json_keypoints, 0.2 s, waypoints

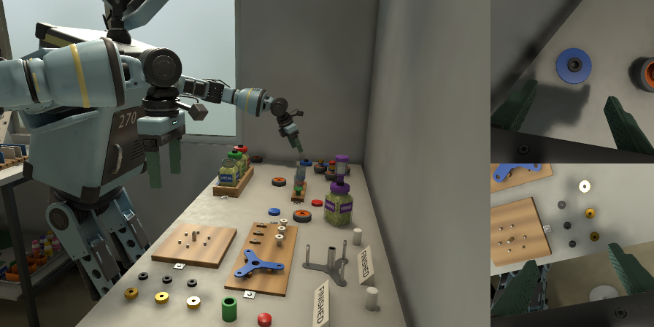R 388 -392 266, -1 1 -100, 0 -100 -1, 80. L 551 615 88, 39 18 -90, 45 -89 1, 78. Base. Camera 706 -1026 494, -23 93 -28, 97 24 0
{"right": {"points": [388.5, -393.0, 385.9, 387.8, -341.8, 266.4, 387.7, -441.8, 265.5]}, "left": {"points": [504.7, 593.4, 196.6, 573.1, 571.7, 88.6, 528.8, 659.0, 87.4]}, "base": [0.0, 0.0, 0.000]}

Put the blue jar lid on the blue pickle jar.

{"right": {"points": [388.8, -392.9, 385.8, 388.0, -341.8, 266.3, 387.9, -441.8, 265.3]}, "left": {"points": [526.3, 604.1, 178.1, 594.6, 582.4, 70.1, 550.4, 669.8, 69.0]}, "base": [0.2, 0.1, 0.000]}
